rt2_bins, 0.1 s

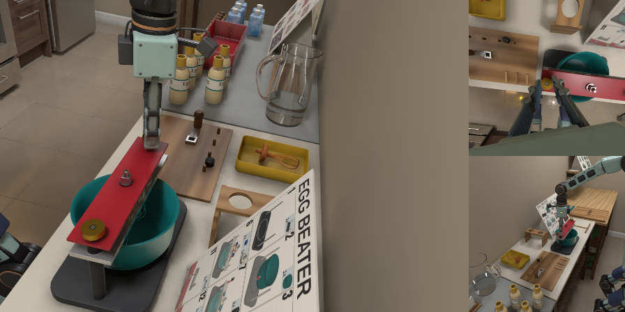R 503 89 1000, 0 0 -100, 37 -93 0, 27. Base. Camera 672 -449 1380, -3 81 -59, 98 15 15

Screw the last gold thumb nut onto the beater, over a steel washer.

0 128 128 128 128 128 113 253 128 128 128
